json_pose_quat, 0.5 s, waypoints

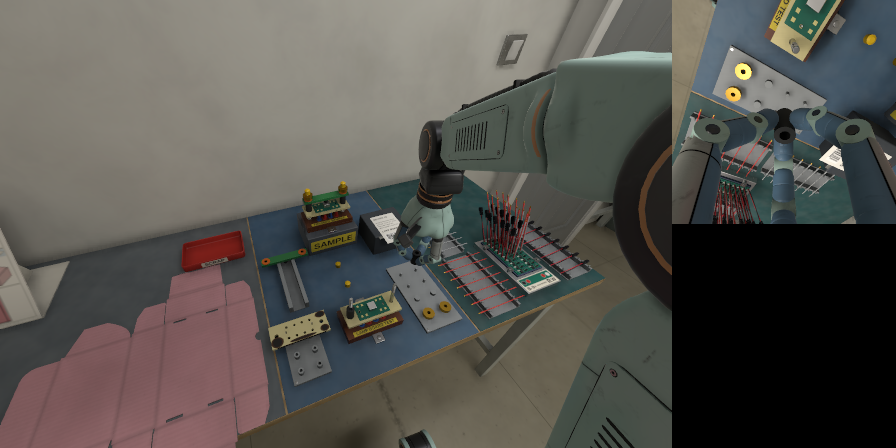R 368 -114 175, 1 -1 -100, 100 2 1, 13, tips 0 -14 146, 13 7 147, -13 7 147. Base. Camera 61 181 611, 70 -26 -66, -34 -94 0
{"arm": {"position": [0.368, -0.114, 0.175], "rotation": [0.007, 0.701, 0.713, 0.000], "gripper": 0.013, "thumb": [0.000, -0.014, 0.146], "index": [0.013, 0.007, 0.147], "middle": [-0.013, 0.007, 0.147]}, "base": [0.000, 0.000, 0.000]}

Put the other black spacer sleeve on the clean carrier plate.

{"arm": {"position": [0.350, -0.061, 0.154], "rotation": [0.004, 0.701, 0.713, 0.002], "gripper": 0.000, "thumb": [0.000, -0.009, 0.144], "index": [0.007, 0.004, 0.144], "middle": [-0.008, 0.004, 0.144]}}
